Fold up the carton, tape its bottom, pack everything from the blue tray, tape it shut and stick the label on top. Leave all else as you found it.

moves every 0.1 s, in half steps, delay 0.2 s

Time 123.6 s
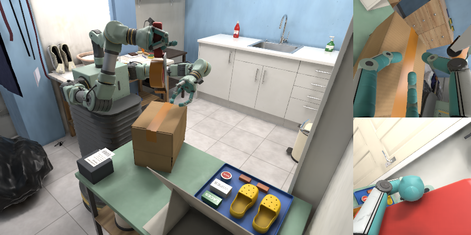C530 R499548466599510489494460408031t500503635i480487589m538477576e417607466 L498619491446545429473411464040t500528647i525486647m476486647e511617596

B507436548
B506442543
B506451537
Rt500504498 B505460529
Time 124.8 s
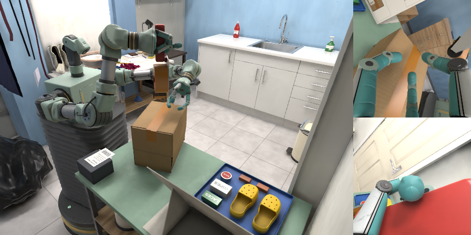C530 R502548458599510511514460409030t500502636i479487589m538477576e423607436 L497619481463545419481411459040t500528647i525486647m476486647e484617586

hold
hold
Rt500503499
hold
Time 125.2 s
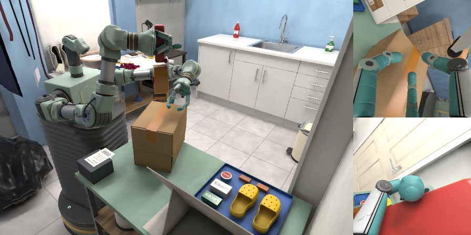C530 R502548456599510511514461409031t500502636i479487589m538477576e423607436 L496619481463545419481411459040t500528647i525486647m476486647e484617585

hold
R486458476509502480500 L502458511476496510500t500503500i502499500m497498500
R475418450518504459500m441526444 L508418521449490521500t500512500i510494500m490494500
R462390425523506440500 L516386535430486530500t500519500i517490500m483490500
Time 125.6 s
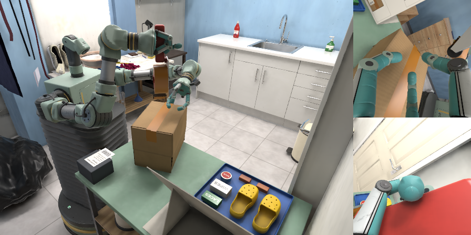C530 R502548457599510511514461409031t500502636i479487589m538477576e423607436 L496619481463545419481411459040t500528647i525486647m476486647e484617585

R451386417520506432500 L521380543424484533500t500516500
R438390416514508429500t500504498 L532390565425482535500
R426394418508510428500t500505497 L541408585428478536500
R409402426501512427500 L547438610434478534500
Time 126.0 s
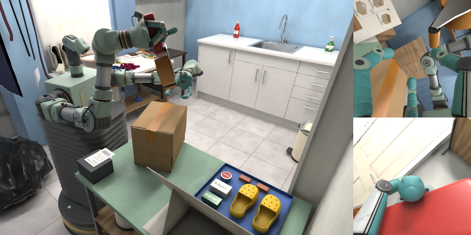C530 R497531445597476508500469405030t500501637i479487589m538477576e423611434 L499601486466507406498400494075t500546647i539477647m461477647e484627592

R398408437496514426500t500505498 L542468626443480529500
R384416450487516424500t500505498 L529508631457484521500
R375426465480516423500 L510544627469486511500
R365438485471516424500 L489576611485490502500
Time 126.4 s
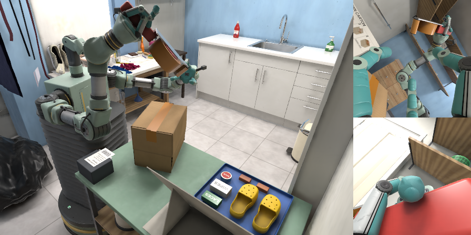C530 R482514432580439502482474405031t500501636i479487588m538477575e422617431 L507590503479468408514406530080t500548647i542476647m459476647e481644602

R359452505465516425500 L470596595497496495500
R358470531457514428500t500504497 L455610573510500489500
R361490552451512429500 L447618559519504484500
R375514572443512436500e368480395 L444624547525506483500
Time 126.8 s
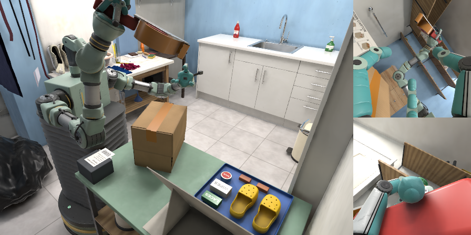C530 R459504430548413508461471413031t500502636i479487588m538477575e418622425 L506602522485460410514409539080t500548647i542476647m459476647e473660616

R390536584439510443500 L444626543530506484500
R409558598432508452500t500502500 L445628537534508487500
R428576606428506461500 L446628534537508487500
R447590606428504468500 L448628533538508489500
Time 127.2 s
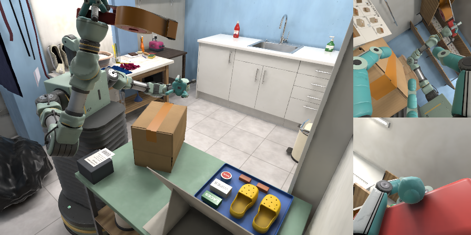C530 R438506442517408534443463427032t500503635i478487587m538477574e399622410 L497624529481474405506403525080t500548647i542476647m459476647e463666629

R464600603427502476500 L449620532536508490500e468478556
R477610595428502480500 L462586522526506494500e480480540
R488616589427502487500 L478544513e492488518
R499624577429504494500m440526446
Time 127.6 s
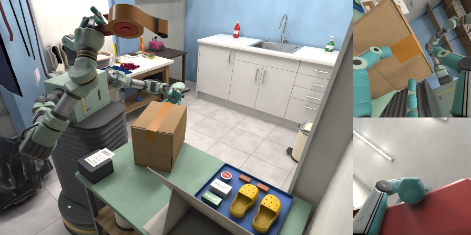C530 R429521460504426567434448446032t500503636i478486587m538477574e384617402 L489645535476495403501400504080t500548647i542476647m459476647e456664640

R505628567429504498500t500504498
R510632557431504501500t500503498 L498496501502500499500
R512636548431502506500
R516638539432504510500
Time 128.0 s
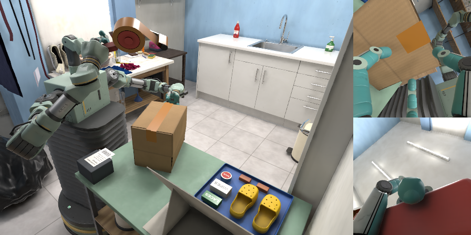C530 R429543473503456590432433470031t500501637i478487587m538477574e377614400 L487649536475499403500400500080t500548647i542476647m459476647e454663643

R517638529434504514500
R519640517434506518500
R518640508435508520500t500504498
R519642496435510524500
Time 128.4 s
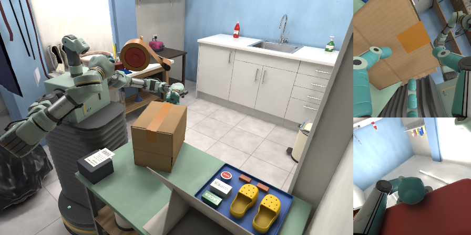C530 R432568480507492599437422498031t500501636i478486587m538477574e373611399 L487649536475500403500400500080t500548647i542476647m459476647e455662643

R515640486435512527500
R513640476437514531500
R510638466436516533500e489470504
R508636458435520536500t500502499e490466506
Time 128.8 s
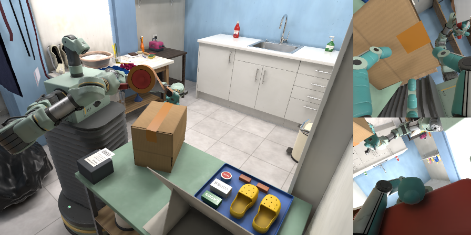C530 R436594479510528595451418529031t500502636i478486587m538477574e371608399 L487649536475500403500400500080t500548647i542476647m459476647e455662643

R503632450436524538500
R500630442436528541500
R495626433435532543500
R489622427434538546500
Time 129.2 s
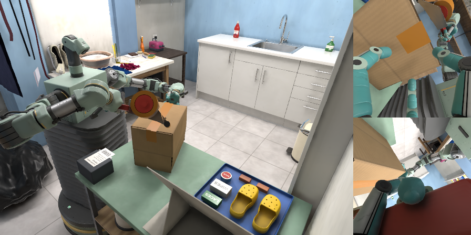C530 R437618471510561579475425561032t500502636i478486587m538477574e369603400 L487649536475500403500400500080t500548647i542476647m459476647e455662643

R485616420434544546500
R478612416433552547500t500503499
R477608411432556545500
R488610414439552538500t500504497e526482512
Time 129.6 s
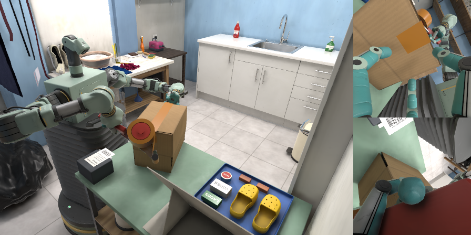C530 R436640458502586551510449586031t500502636i478486587m538477574e370600401 L487649536475500403500400500080t500548647i542476647m459476647e455662643

R506614420452542529500t500504498e536500509
R528620430470526516500e544526504
R542618442e547544500
R536584462e535536500
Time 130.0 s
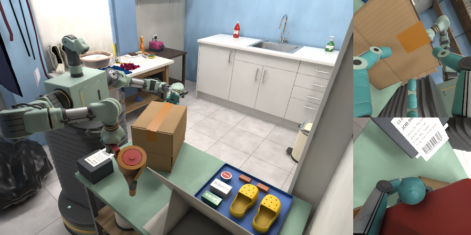C530 R434660443492597523543483589031t500502636i478487587m538478574e373597403 L487649536475500403500400500080t500548647i542476647m459476647e455662643

R519544482t500503498
hold
Rt500502499m440527446
R498494501495500496500t500503498
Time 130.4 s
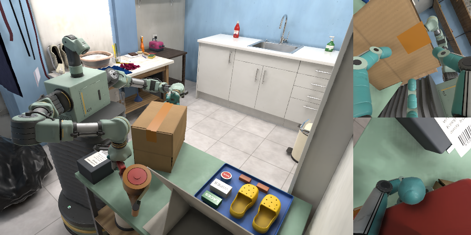C530 R440674436490598520546487588031t500502636i478487587m538478574e379603403 L487649535475500403500400500080t500548647i542476647m459476647e455662643

R500494500494500494500
hold
Rt500502500
hold
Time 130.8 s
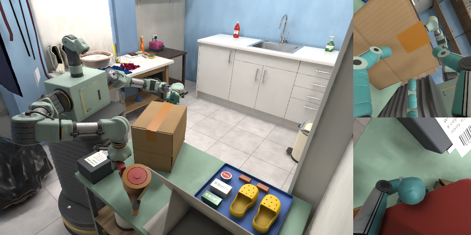C530 R440674437491598519546488588032t500502635i478487587m538477574e379603403 L487649536475500403500400500080t500548647i542476647m459476647e454662643

R500508500
R502530499499498498500
R502554499500498500500
R503568498501498502500
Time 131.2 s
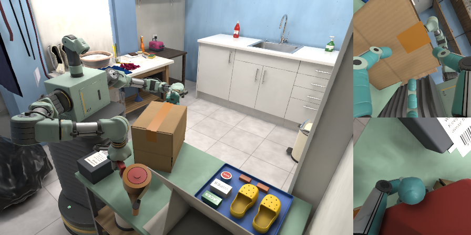C530 R440674437492598518546488588032t500502636i478487587m538477574e379603403 L487649536475500403500400500080t500548647i542476647m459476647e455662643

R503558498
R501534497498500501500t500503498
hold
Rt500503499
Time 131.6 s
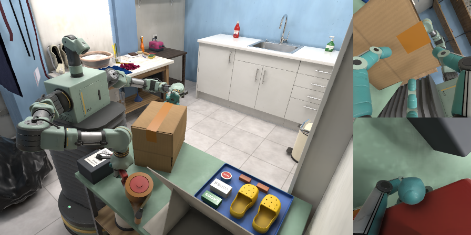C530 R441685436489597520545487588031t500501637i478487587m538478574e382609403 L487649536475500403500400500080t500548647i542476647m459476647e455662643

Rt500503499m441527446
hold
hold
hold
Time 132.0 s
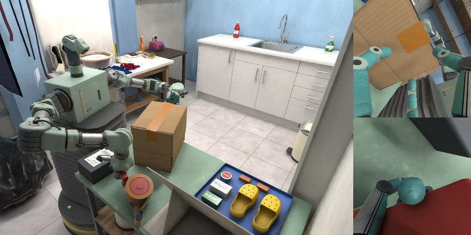C530 R441686436489597520545487588031t500501637i478487587m538477574e383610403 L487649536475500403500400500080t500548647i542476647m459476647e455662643

hold
R500496496
R500496493t500503498
hold
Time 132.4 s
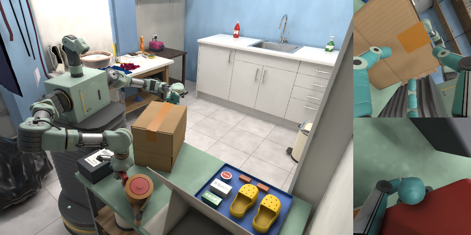C530 R441686436489597520545487588031t500501637i478487587m538477574e383610403 L487649536475500403500400500080t500548647i542476647m459476647e455662643

hold
Rt500501499
hold
hold
